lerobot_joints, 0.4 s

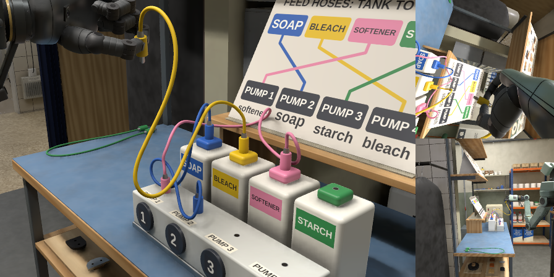R joints 9 33 136 62 -86 -77, 611 127 372, 92 29 -25, -22 93 29, 3, tips 23 39 128, 25 69 130, 8 54 76, -14 51 67. Torso joints 546. Base. Camera 904 -453 443, -31 89 -32, 94 33 0
{"j1.pos": 9.5, "j2.pos": 33.3, "j3.pos": 136.1, "j4.pos": 62.3, "j5.pos": -86.2, "j6.pos": -76.8, "grip.pos": 3, "thumb_x.pos": 22.6, "thumb_y.pos": 39.0, "thumb_z.pos": 127.6, "index_x.pos": 25.0, "index_y.pos": 68.6, "index_z.pos": 130.3, "middle_x.pos": 8.3, "middle_y.pos": 54.4, "middle_z.pos": 75.8, "ring_x.pos": -13.5, "ring_y.pos": 51.3, "ring_z.pos": 67.3, "t1.pos": 546.4, "forward.pos": 0.0, "left.pos": 0.0, "turn_left.pos": 0.0}

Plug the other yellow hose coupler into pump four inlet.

{"j1.pos": 4.7, "j2.pos": 28.6, "j3.pos": 130.4, "j4.pos": 42.0, "j5.pos": -81.4, "j6.pos": -93.5, "grip.pos": 0, "thumb_x.pos": 26.1, "thumb_y.pos": 58.8, "thumb_z.pos": 116.9, "index_x.pos": 28.4, "index_y.pos": 49.6, "index_z.pos": 118.2, "middle_x.pos": 8.3, "middle_y.pos": 54.0, "middle_z.pos": 76.0, "ring_x.pos": -13.5, "ring_y.pos": 51.4, "ring_z.pos": 67.3, "t1.pos": 546.4, "forward.pos": 0.0, "left.pos": 0.0, "turn_left.pos": 0.0}
